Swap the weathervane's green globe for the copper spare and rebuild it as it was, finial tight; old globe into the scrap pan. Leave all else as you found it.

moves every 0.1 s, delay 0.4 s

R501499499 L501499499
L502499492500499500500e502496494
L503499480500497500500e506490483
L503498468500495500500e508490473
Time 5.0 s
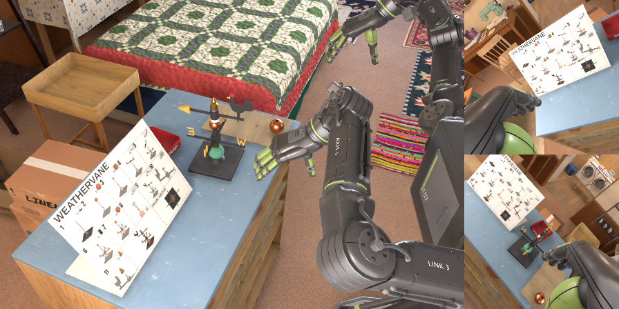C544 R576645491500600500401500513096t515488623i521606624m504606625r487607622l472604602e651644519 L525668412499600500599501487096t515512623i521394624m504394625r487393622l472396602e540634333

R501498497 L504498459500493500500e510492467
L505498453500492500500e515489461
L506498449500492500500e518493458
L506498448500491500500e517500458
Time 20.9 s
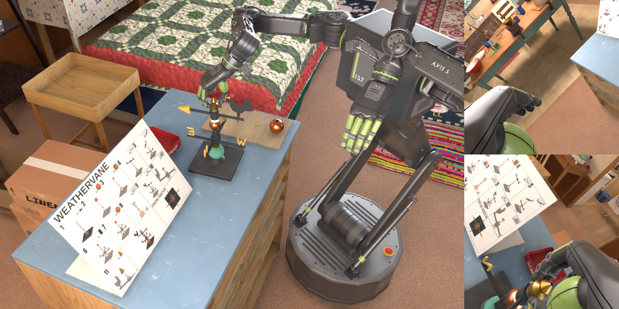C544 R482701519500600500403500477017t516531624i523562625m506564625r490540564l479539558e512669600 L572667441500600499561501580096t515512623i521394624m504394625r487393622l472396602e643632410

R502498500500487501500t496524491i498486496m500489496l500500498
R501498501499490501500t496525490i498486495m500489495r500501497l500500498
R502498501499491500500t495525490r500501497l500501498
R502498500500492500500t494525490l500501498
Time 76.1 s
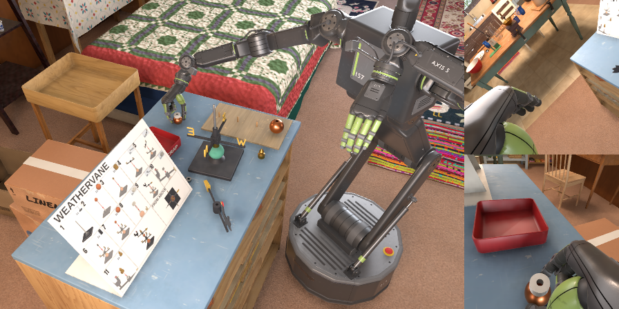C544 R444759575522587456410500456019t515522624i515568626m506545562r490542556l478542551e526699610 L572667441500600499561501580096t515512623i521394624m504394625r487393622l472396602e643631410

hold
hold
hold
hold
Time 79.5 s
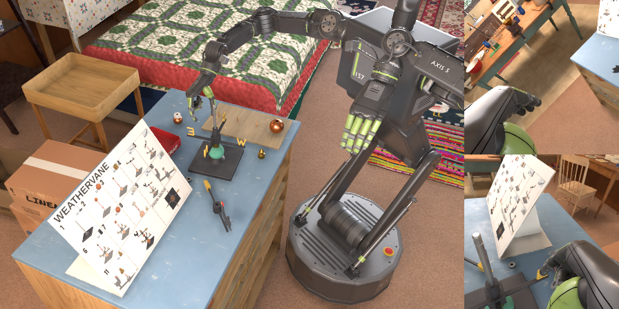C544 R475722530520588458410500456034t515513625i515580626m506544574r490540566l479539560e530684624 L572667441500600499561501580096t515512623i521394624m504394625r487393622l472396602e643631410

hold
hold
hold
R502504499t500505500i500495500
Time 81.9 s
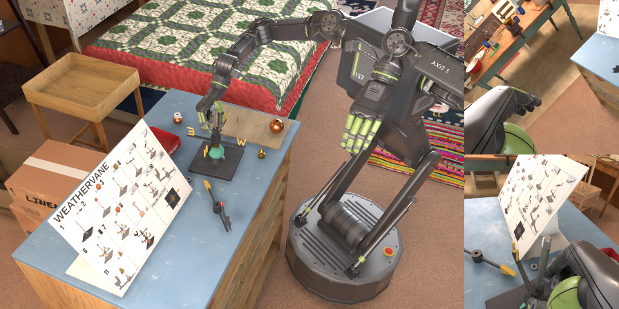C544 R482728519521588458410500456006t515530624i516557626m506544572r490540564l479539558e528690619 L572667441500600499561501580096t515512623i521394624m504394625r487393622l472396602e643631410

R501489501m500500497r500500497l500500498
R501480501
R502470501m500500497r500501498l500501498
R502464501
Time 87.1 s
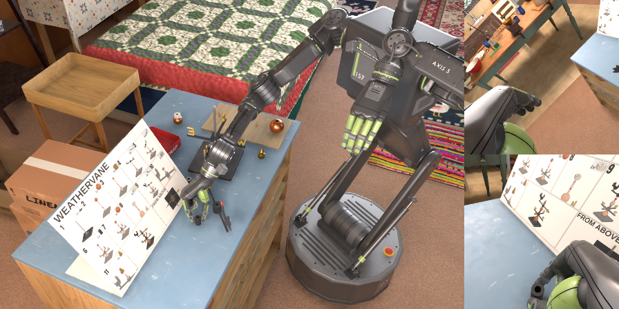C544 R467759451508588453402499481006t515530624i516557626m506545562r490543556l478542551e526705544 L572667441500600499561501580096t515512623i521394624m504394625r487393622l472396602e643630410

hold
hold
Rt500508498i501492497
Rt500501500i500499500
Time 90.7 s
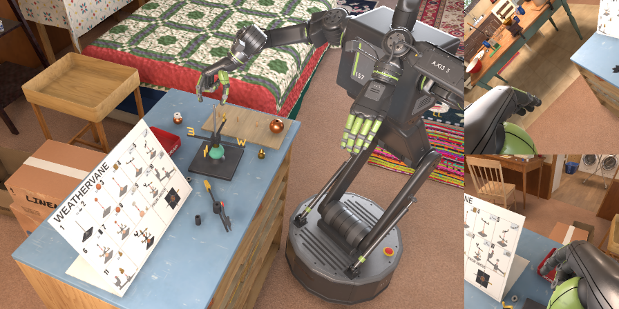C544 R481691515486588454404499527035t515512625i515581625m506544574r490540566l479539559e515689595 L572667441500600499561501580096t515512623i521394624m504394625r487393622l472396602e643631410

R501556501
R501554500
R501545501
R502533501
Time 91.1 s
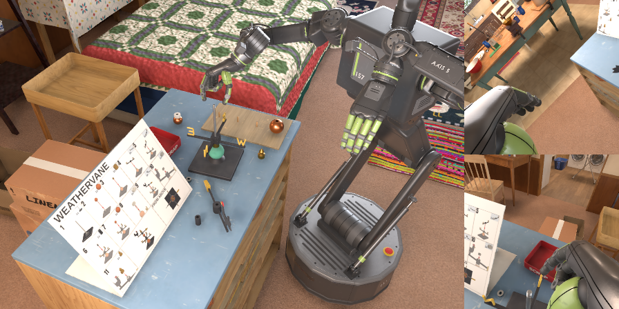C544 R483701523485588455405500532035t515512625i515581625m506544574r490540566l479539559e519690604 L572667441500600499561501580096t515512623i521394624m504394625r487393622l472396602e643631410

R501520500
R501508500
R501501500
hold
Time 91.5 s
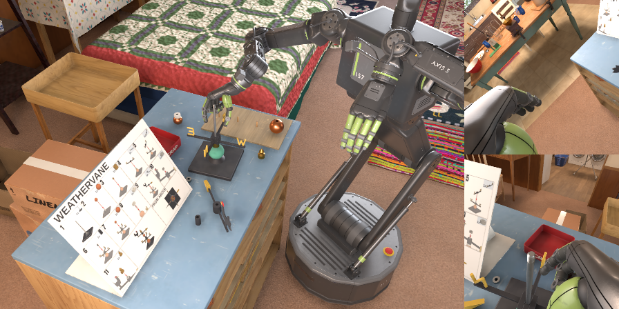C544 R483724523485588455405500532035t515512625i515581625m506544574r490540566l479539559e526697611 L572667441500600499561501580096t515512623i521394624m504394625r487393622l472396602e643631410

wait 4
R502499499
hold
R501499500
hold
Rt500503500i500496500
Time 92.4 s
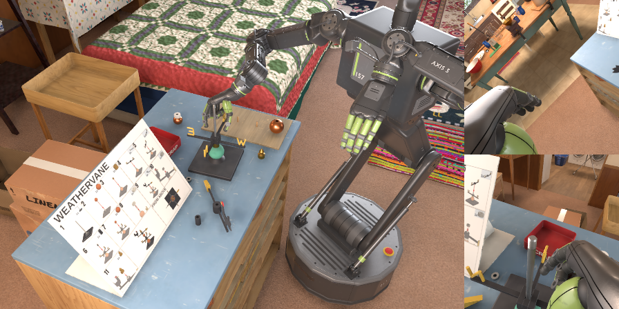C544 R483726523485588455405500532035t515512625i515581625m506544574r490540566l479539559e526698611 L572667441500600499561501580096t515512623i521394624m504394625r487393622l472396602e643631410

R501503499t500505500i500495500
R500508497i500495500
R500512496t500504500i500495500
R499513495t500504500i500495500
R499513496t500504500
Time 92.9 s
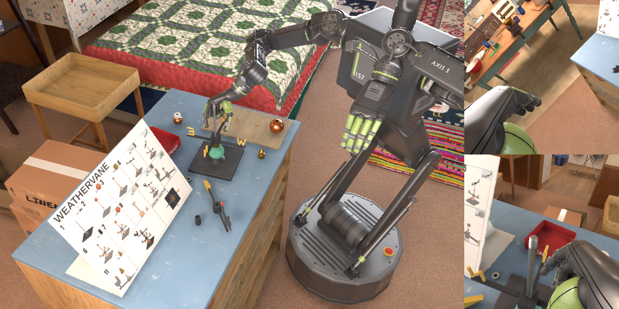C544 R483726523485588455405500532033t515513625i515579625m506544574r490540566l479539559e526698611 L572667441500600499561501580096t515512623i521394624m504394625r487393622l472396602e643631410

R500511497t500504500i500496500
R501506498t500504500i500496500e499500496
R501501499t500505500i500496500
R500499500500501500500t500505500i500496500
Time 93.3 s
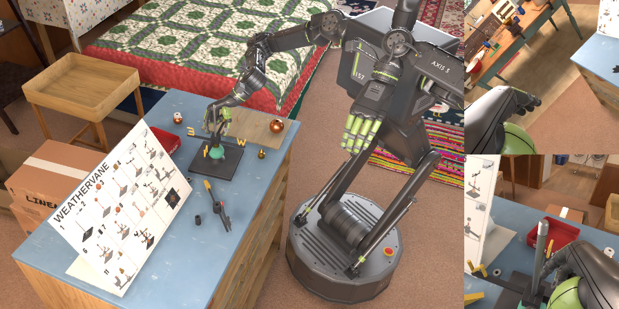C544 R482733520485588455405500532024t515519625i515573625m507544574r490540566l479539559e527701609 L572667441500600499561501580096t515512623i521394624m504394625r487393622l472396602e643631410

Rt500505500i500496500
Rt500505500i500496500
R501498501t499500500i500496500
Rt500503499i501498500
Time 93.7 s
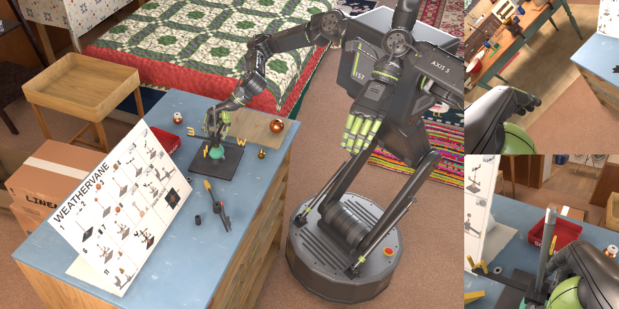C544 R482735520485588455405500533017t515524625i515568625m507544574r490540566l479539559e527701608 L572667441500600499561501580096t515512623i521394624m504394625r487393622l472396602e643631410

Rt501512497i502490497m500500498r500500498l500501499
Rt502522493i503482494m500500497r500500497l501500497
Rt502524492i503479492
Rm500500497r500500497l501501497
Rt502523493i503479493m500500497r500500497l501501497
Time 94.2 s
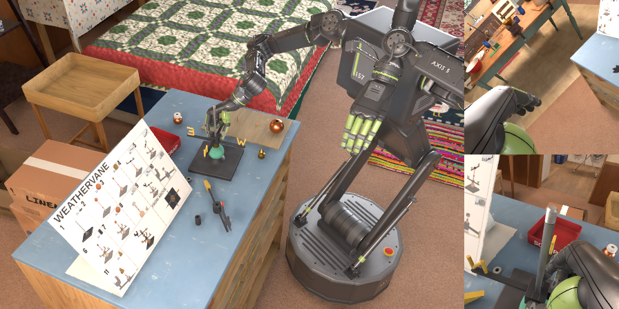C544 R482735520485588456406500533014t515526625i515566626m507544574r490540566l479539559e527701608 L572667441500600499561501580096t515512623i521394624m504394625r487393622l472396602e643631410

Rm500500497
Rm500500497r500500497l500500498
hold
R501494500m500500497r500501497l500500498
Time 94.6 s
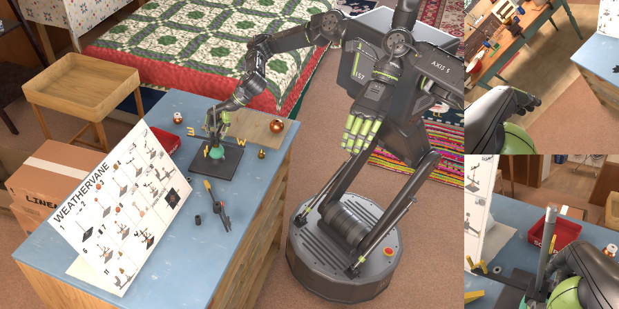C544 R482735520485588456406500533012t515528624i516565625m507544571r490540563l479539556e527701608 L572667441500600499561501580096t515512623i521394624m504394625r487393622l472396602e643631410

R501489500
R501489501t503523492i503479492m500500497l500501498
R501493501m500500497r499501498
hold
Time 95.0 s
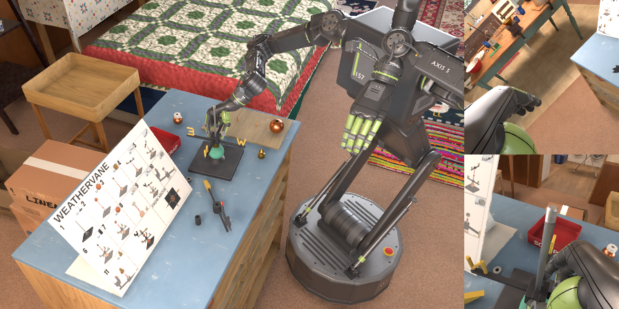C544 R482734520485588456406500533012t515528624i516565625m507544567r491540559l479540553e527701608 L572667441500600499561501580096t515512623i521394624m504394625r487393622l472396602e643631410

hold
R500489501m500501500r500502499l500501500
R500479501
R501469501
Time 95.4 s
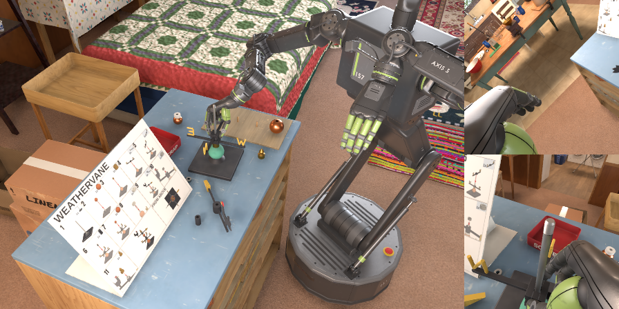C544 R482732520485588456406500533012t515528624i515565625m507544563r490541557l479541551e526701608 L572667441500600499561501580096t515512623i521394624m504394625r487393622l472396602e643631410

R501463501
R501460501
R501460500
R501459500500499500500e489485491
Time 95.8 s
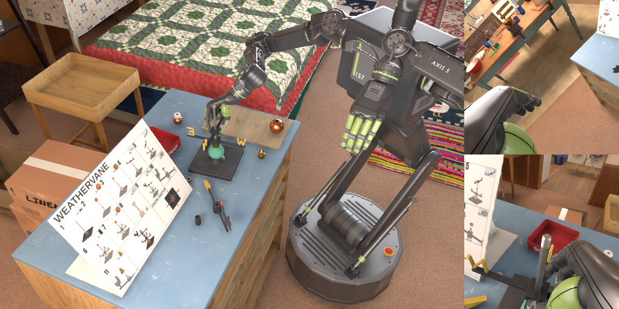C544 R482724520484588455406500533012t516528624i515564625m507545563r490543556l478542551e525699607 L572667441500600499561501580096t515512623i521394624m504394625r487393622l472396602e643631410

R501460501
R501460501
R501462499
R502469491500497500500
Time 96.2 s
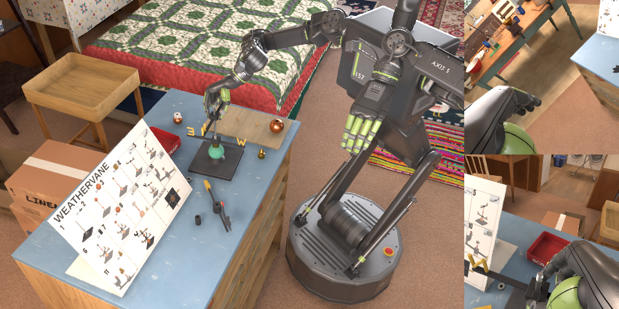C544 R482710520485588455406500533012t516528624i515565625m507545563r490543556l478542551e522695605 L572667441500600499561501580096t515512623i521394624m504394625r487393622l472396602e643631410

R504480481500495500500
R506494469500492500500
R508506459500489500500
R510519452499488500500
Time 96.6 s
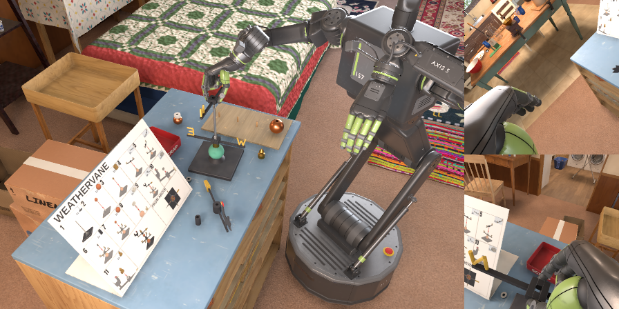C544 R482693518486588455405500531012t516528624i515565625m507545563r490543556l478542551e516689598 L572667441500600499561501580096t515512623i521394624m504394625r487393622l472396602e643630410

R513529451499489500500e501514473
R516539457499491500500
R517546466499494500500
R518553476
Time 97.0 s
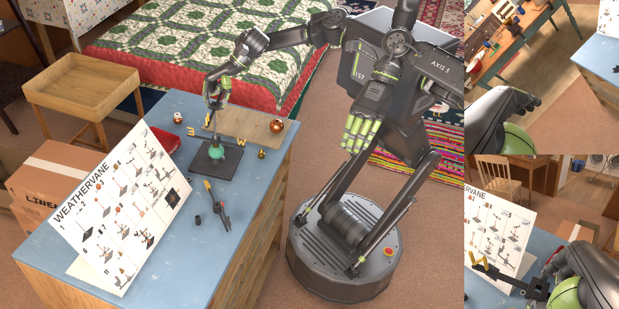C544 R485695502493588454401501517012t516528624i515565625m507545563r490543556l478542551e514691586 L572667441500600499561501580096t515512623i521394624m504394625r487393622l472396602e643630410

R518557483499499500500
R519558486e516526498
R519559487e516524497
R517557488
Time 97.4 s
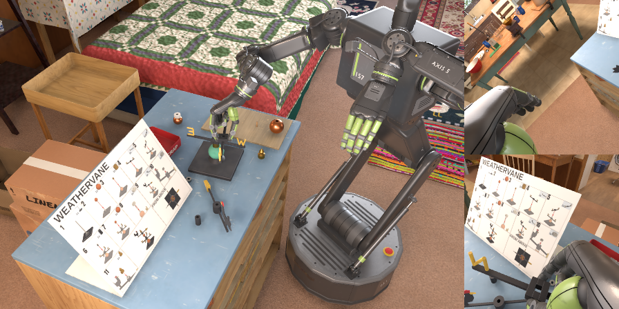C544 R491715486498588453400501507012t516528624i515565625m507545563r490543556l478542551e517701578 L572667441500600499561501580096t515512623i521394624m504394625r487393622l472396602e643630410

R515556489500500499500
R511549493
R507542497t501522493e512514498
R504531499e508508499
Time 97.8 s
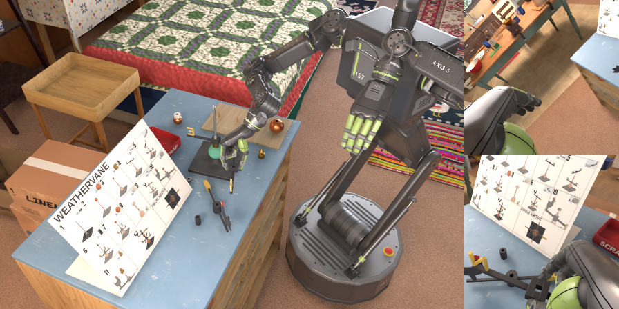C544 R498741480498588452400501507012t516528624i515565625m507545563r490543556l478542551e524712576 L572667441500600499561501580096t515512623i521394624m504394625r487393622l472396602e643631410

R502521500e506506499
R501510501e503503500
hold
hold
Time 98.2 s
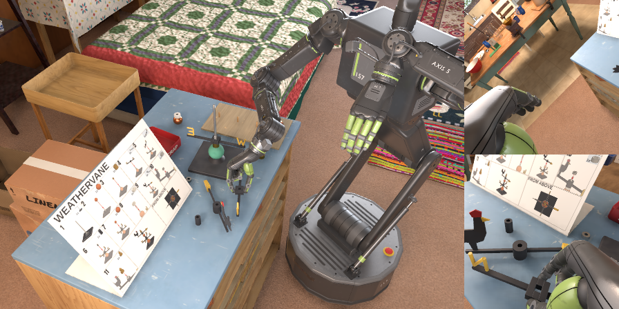C544 R501758477499588453400502506012t516528624i515565625m507545563r490543556l478542551e529718575 L572667441500600500561501580096t515512623i521394624m504394625r487393622l472396602e643631410

R500501501
R500502501500500501500
R501498501500500500500
hold
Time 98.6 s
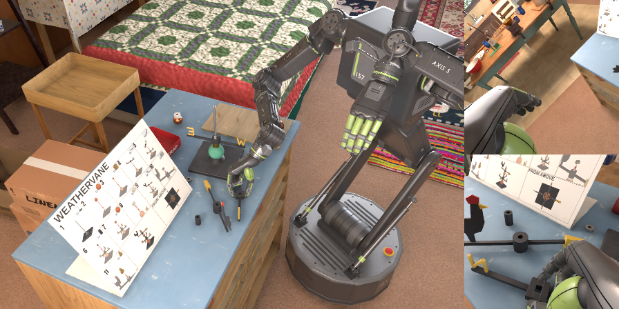C544 R502762477498588452400502506012t515528624i515565625m507545563r490543556l478542551e531719575 L572667441500600499561501580096t515512623i521394624m504394625r487393622l472396602e643631410

hold
hold
hold
hold
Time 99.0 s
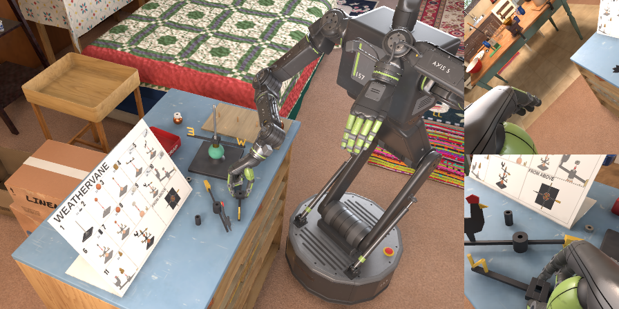C544 R502762477498588452400502506012t515527624i515564625m507545563r490543556l478542551e531719575 L572667441500600499561501580096t515512623i521394624m504394625r487393622l472396602e643631410

R500499501t501514496i502487496
Rt500502500i500498500
Rt500498500i500502500
Rt500497500i500504500
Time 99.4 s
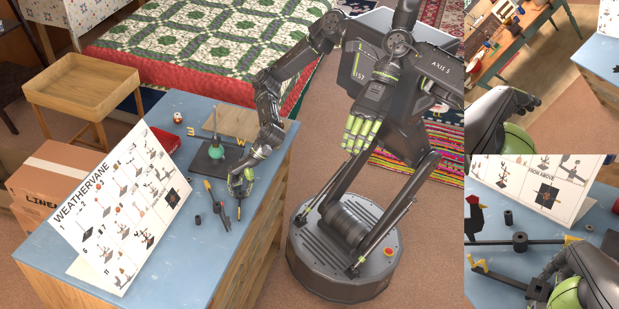C544 R502762477498588452400502507012t515528624i515564625m507545563r490543556l478542551e531719575 L572667441500600499561501580096t515512623i521394624m504394625r487393622l472396602e643631410

Rt500493499i500508500m500500502r500499501l500499501
Rt500485499i500518500m500499505r500499502l500500503
Rt500487500m500498507r500498506l500499503
Rt500493500i500514500m499499508r500499504l501498506
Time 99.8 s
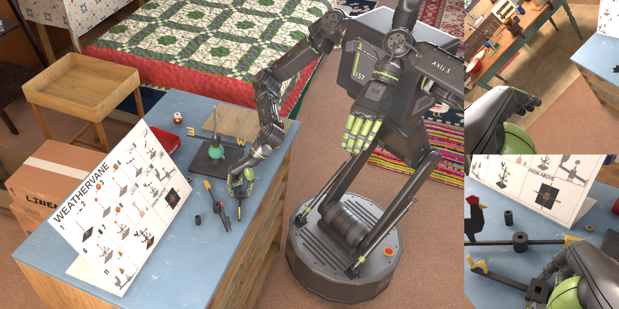C544 R502762477498588452400502506016t515525625i515566625m507545563r490543556l478542551e531719575 L572667441500600499561501580096t515512623i521394624m504394625r487393622l472396602e643631410

Ri500508500r500497504
Rm500500504r500498503l500500503
R501496502m500500502r500499503l500500502
R501488504i500501500r500500502l500500502
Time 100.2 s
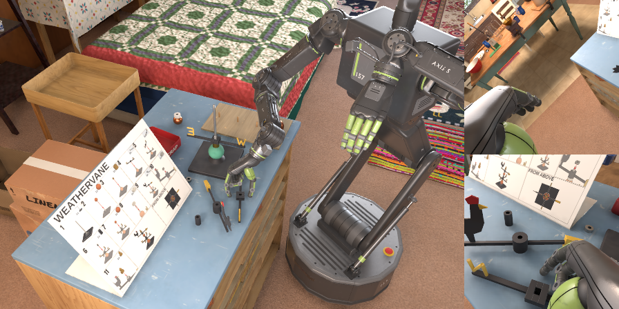C544 R502762477498588452400502506037t515511624i515583625m507543570r490541561l478540555e531719575 L572667441500600499561501580096t515512623i521394624m504394625r487393622l472396602e643631410

R500477506i500496500r500500502
R500465508i500494500r500500502
R500454508r500501501e487485503
R500444505500499500500r500501501e483480499
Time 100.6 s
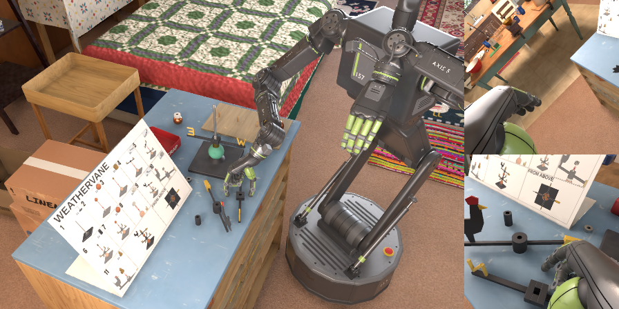C544 R502760478498588452400502507038t515512624i515588625m506543574r490539564l478539559e530719576 L572667441500600500561501580096t515512623i521394624m504394625r487393622l472396602e643631410

R498441505500496500500
R495445510501491500500i500499500
R491453516501485500500
R487462521501480501500
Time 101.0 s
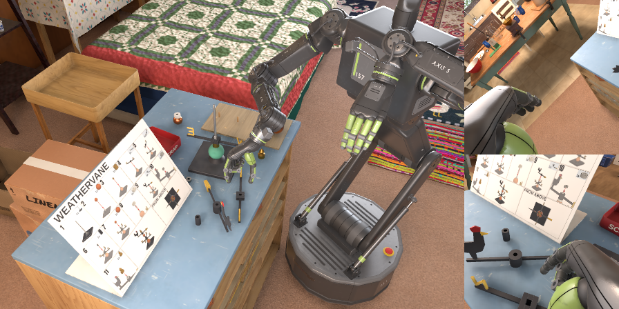C544 R502745480498588452400502507036t515512624i515582625m506543574r490540565l478539560e527715578 L572667441500600499561501580096t515512623i521394624m504394625r487393622l472396602e643631410

R485468524501477501500
R484472525501476501500
R484472525501476501500
R484472525501476502500
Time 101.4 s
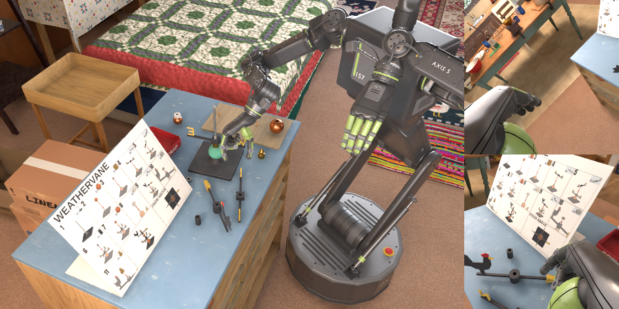C544 R498722486508589454401502486035t515512624i515581625m506543574r490540566l478539560e519703585 L572667441500600500561501580096t515512623i521394624m504394625r487393622l472396602e643631410

R484472525501475502500
R484473525500475502500
R485473525500476501500
R485473525501476502500
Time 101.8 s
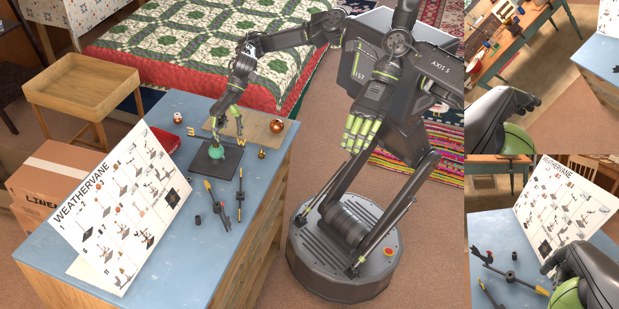C544 R492710497522590462412501453035t515512624i515581625m506543574r490540566l478539560e517691599 L572667441500600499561501580096t515512623i521394624m504394625r487393622l472396602e643631410

R486474523501476502500
R487477522501476502500
R489484520500479502500
R492497516500483501500
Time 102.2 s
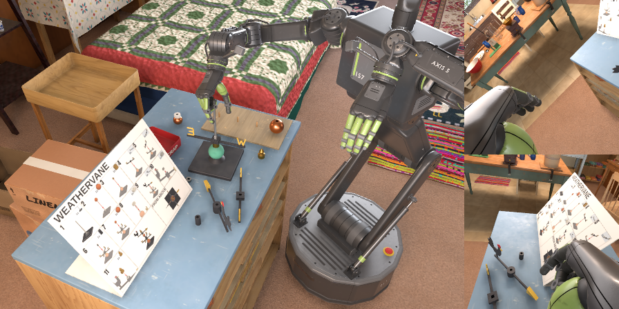C544 R485699509532590472434500425035t515512624i515581625m506543574r490540566l478539560e517684604 L572667441500600499561501580096t515512623i521394624m504394625r487393622l472396602e643631410

R494511511500488501500
R496526507500492501500
R498539504e505512505
R500551502501499500500e507515507
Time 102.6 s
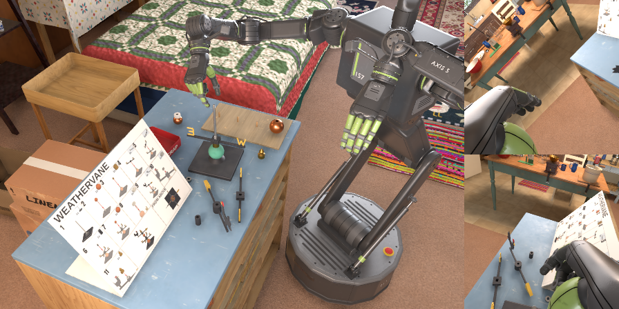C544 R481693518538591483460500408035t515512624i515581625m506543574r490540566l478539560e514681600 L572667441500600499561501580096t515512623i521394624m504394625r487393622l472396602e643631410

R501555501
R501552500
R501542499
R501530499
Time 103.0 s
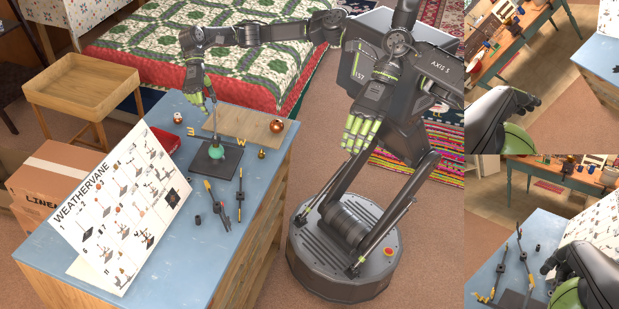C544 R479709520539591486467500406035t515512624i515581625m506543574r490540566l478539560e516686602 L572667441500600499561501580096t515512623i521394624m504394625r487393622l472396602e643631410

R502518500
R502508500
hold
hold
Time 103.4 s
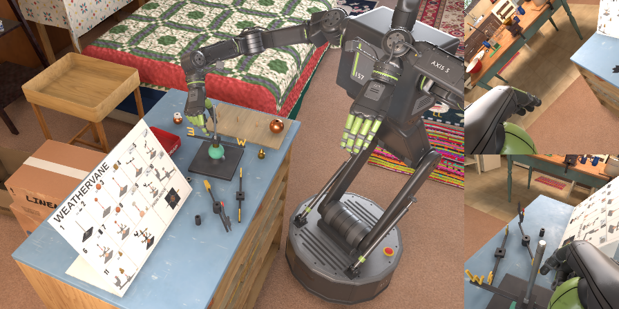C544 R479728520539591487467500405035t515512624i515581625m506543574r490540566l478539560e519693602 L572667441500600499561501580096t515512623i521394624m504394625r487393622l472396602e643631410

R504507499t501503500i500496500
R506515499t501505500i500495500
R508518499t500505500i500495500
R507515499499500501500t500504500i500495500
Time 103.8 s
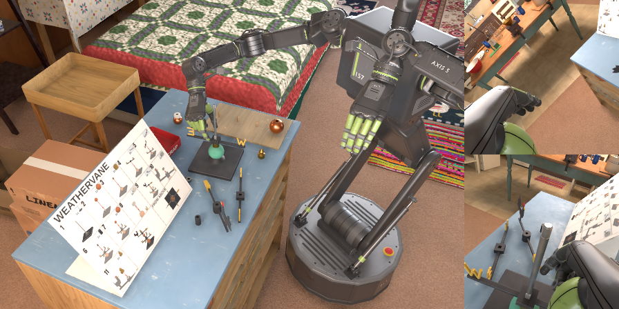C544 R479730520539591487467500406035t515512624i515581625m506543574r490540566l478539560e519694602 L572667441500600499561501580096t515512623i521394624m504394625r487393622l472396602e643631410

R505509499t500504500i500496500
Ri500496500
R501499500t500503500i500496500
Rt500503500i500496500
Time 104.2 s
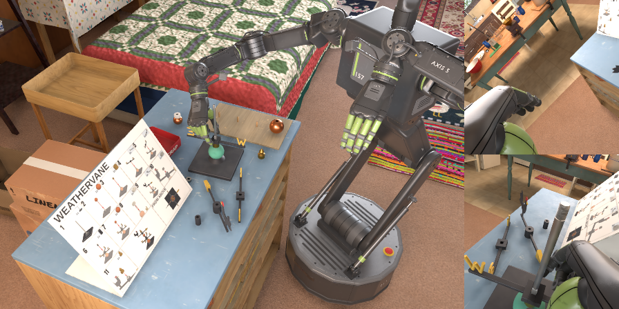C544 R481736519539591487467500405028t515517624i515576625m506543574r490540566l478539560e521696603 L572667441500600499561501580096t515512623i521394624m504394625r487393622l472396602e643631410

Rt500504500i500496500
Rt500504500i500496500
Rt500504500i500496500
Rt500503500i500496500
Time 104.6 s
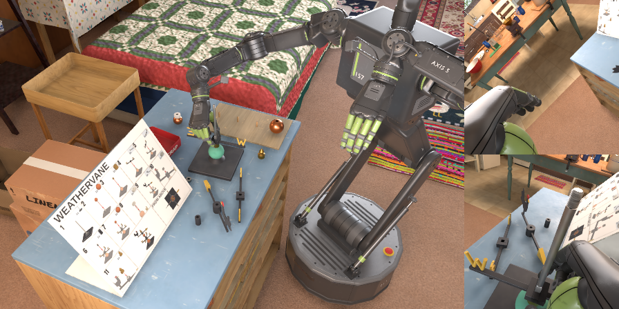C544 R482738519538591486467499405022t515520624i515571625m506543574r490540566l478539560e522697603 L572667441500600499561501580096t515512623i521394624m504394625r487393622l472396602e643631410

Rt500504500i500496500
Ri500496500
Rt499500500i500499500
Rt500508498i501491497m500500499r500500499l501500499
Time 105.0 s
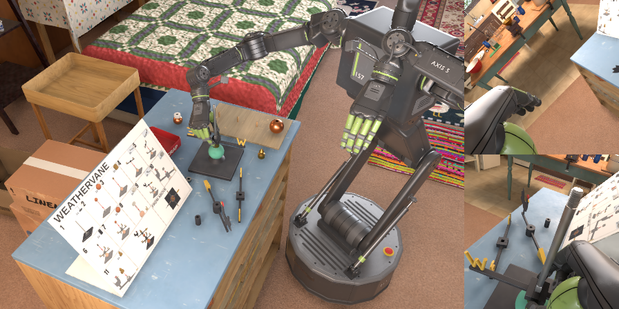C544 R482738519538591486467499405015t516525624i516567625m506543574r490540566l478539560e522697603 L572667441500600499561501580096t515512623i521394624m504394625r487393622l472396602e643631410

Rt501517495i502483494m500500497r500500497l501500497
Rt502522493i503478492
Rm500500497r500500497
Rt502522493m500500497r500500497l500500498
R501497500m500500497l501500498
R501492500m500500497r500500497l501501498
R501486500m500500497r500500497l500501498
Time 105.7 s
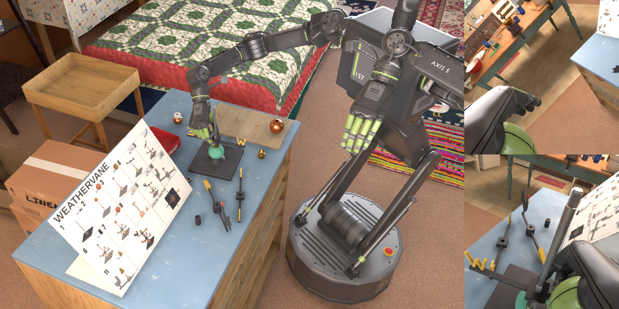C544 R482738519538591486467499405012t515527624i515564625m506544572r490540564l479539557e522697603 L572667441500600499561501580096t515512623i521394624m504394625r487393622l472396602e643631410

R501482500
R502484500m500500497r500501497l500500498
R501489500
Rm500501497l500501498
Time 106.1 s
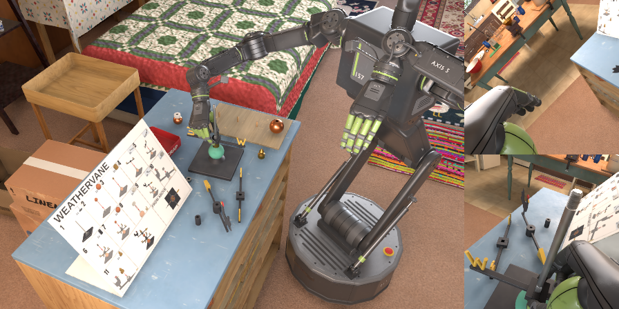C544 R482737519538591486467499405012t515527624i515564625m506544568r491540561l479540555e521697603 L572667441500600499561501580096t515512623i521394624m504394625r487393622l472396602e643631410

hold
Rr499501499
R501497500
R502489500
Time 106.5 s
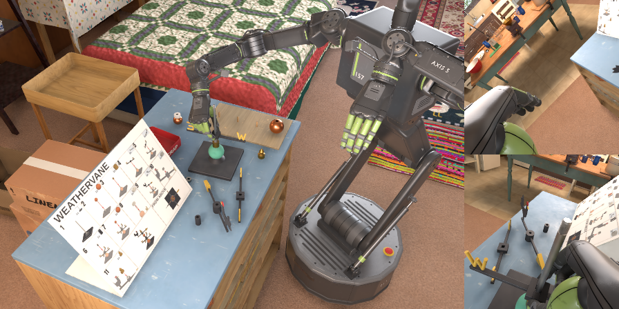C544 R482732519538591486467499406012t515527624i515564625m506544565r491541557l479540552e521695604 L572667441500600499561501580096t515512623i521394624m504394625r487393622l472396602e643631410

R502479500r500502499
R501470500
R501464500501499500500
R502461500e493484498
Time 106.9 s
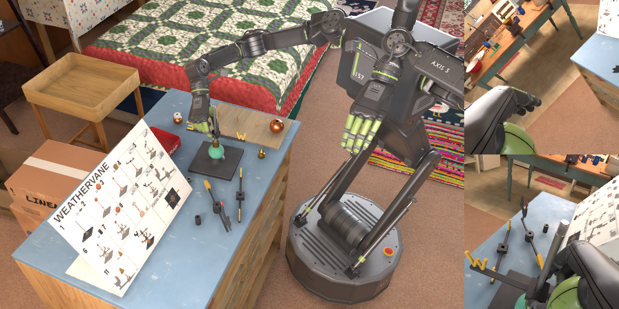C544 R482732519538591486467499406012t515527624i515564625m506545563r490541556l478541551e521695604 L572667441500600499561501580096t515512623i521394624m504394625r487393622l472396602e643631410

R502461500
R502461500
R501461501
R501461501
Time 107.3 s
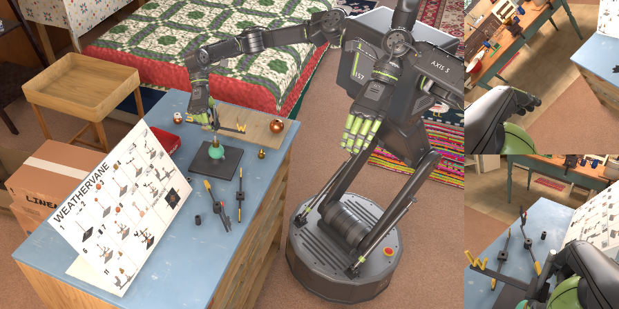C544 R482718519538592487468500405012t515527624i515564625m506545563r490543556l478541551e518689603 L572667441500600499561501580096t515512623i521394624m504394625r487393622l472396602e643631410

R502463501
R501470504
R499480508
R497496514500501500500
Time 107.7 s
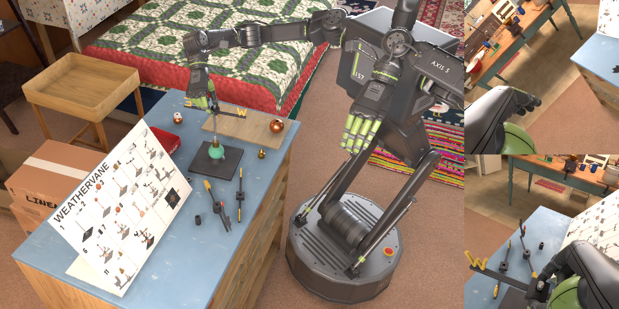C544 R482703519538592487468500405012t515528624i515565625m506545563r490543556l478541551e516684602 L572667441500600499561501580096t515512623i521394624m504394625r487393622l472396602e643631410

R496511520
R495525528
R495534533500499500500
R497542536500497500500
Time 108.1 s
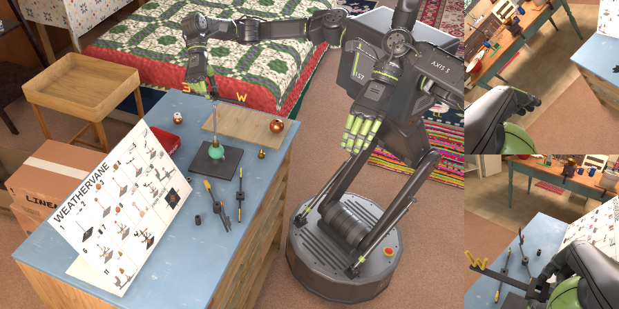C544 R482692521538592487468500405012t515528624i515565625m506545563r490543556l478541551e514681601 L572667441500600499561501580096t515512623i521394624m504394625r487393622l472396602e643631410

R499546536500495500500e515503524
R501549535500493501500e514504520
R503550534500491501500
R505550533500491500500
